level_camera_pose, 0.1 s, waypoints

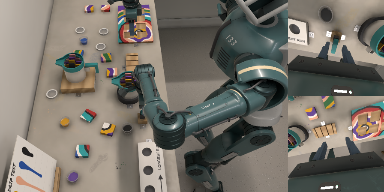R -56 901 1083, 0 100 -1, -5 1 100, 60. L 0 1000 711, 0 100 0, -7 0 100, 41. Base. Camera 1887, 0 79 61, 100 0 0
R486725521500600499495501600060 L500750428500600500493500600041 B500500500

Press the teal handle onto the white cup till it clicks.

R486725521500600500494500600061 L500753428500600500493500600041 B501500500
